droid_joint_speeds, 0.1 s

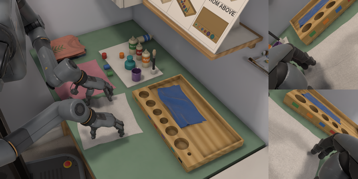R joints -27 37 -39 125 -18 -52 49, 351 -166 35, 1 1 -100, 100 8 1, 87, tips 17 -4 124, 28 98 125, 6 100 125, -17 99 121. L joints 12 33 -78 114 -20 -83 90, 358 21 33, 1 2 -100, -100 -8 -2, 83, tips 17 1 125, 28 -97 126, 6 -100 125, -17 -99 121. Torso joints 743. Camera 260 -930 991, 19 70 -69, 96 -27 -1

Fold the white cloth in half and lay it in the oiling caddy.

[0.19, -0.06, 0.01, -0.14, 0.12, -0.03, -0.04, 0.15, -0.010, -0.064, -0.009, 0.000, 0.027, -0.010, 0.000, -0.013, -0.010, 0.000, 0.000, 0.000, 0.01, -0.01, 0.01, -0.05, 0.02, 0.04, 0.00, 0.16, 0.000, -0.067, 0.007, 0.000, 0.000, 0.000, 0.000, 0.000, 0.000, 0.000, 0.000, 0.000, 0.000]
